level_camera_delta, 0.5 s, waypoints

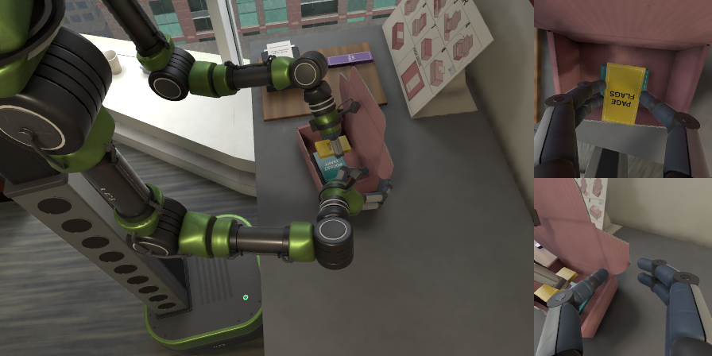R 146 816 503, 68 41 61, 66 1 -75, 40, tips 0 -29 145, 12 28 147, -12 28 147. L 73 889 661, 15 98 9, 27 4 -96, 44, tips 0 30 145, 12 -31 147, -12 -33 146. Base. Camera 1789, -10 84 54, 99 11 0

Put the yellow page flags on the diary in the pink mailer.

R500500500500500500499t500500500i500500500m500500499 L497558499500500500485t500488497i500517496m500503499 B500500500
